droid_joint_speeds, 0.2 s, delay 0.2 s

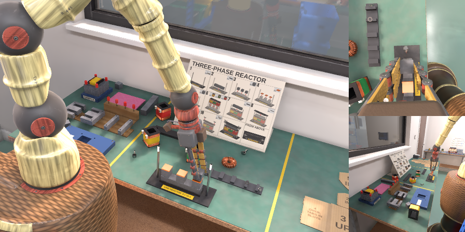R joints 39 -4 55 103 -36 19 81, 347 -328 105, 1 -26 -97, -100 -5 0, 29. Torso joints 264. Base. Camera -445 -601 878, 75 35 -56, 46 -89 6

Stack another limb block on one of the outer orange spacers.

[-0.01, -0.01, 0.06, -0.02, -0.05, -0.02, 0.06, 1.00, 0.000, 0.000, 0.000, 0.00]
